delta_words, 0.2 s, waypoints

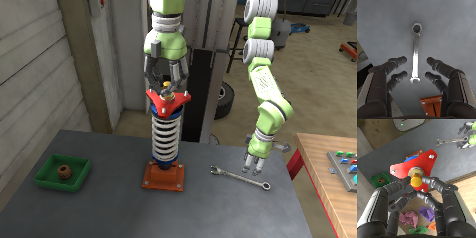R -16 309 479, 0 100 -1, 90 -1 -43, 17, tips 18 -16 146, 18 17 146, -18 6 145, -18 -5 146. L 303 626 489, 0 100 0, -34 0 -94, 40, tips 18 28 146, 18 -28 146, -18 -28 146, -18 28 146. Base. Camera 726, 4 65 76, 100 -6 0

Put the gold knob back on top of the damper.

R up 1 away 1 ccw 1 open 1t500499500i500501500m500502500r500498500 L away 1 tipaway 0t500500500i500500500m500500500r500501500 B500500500
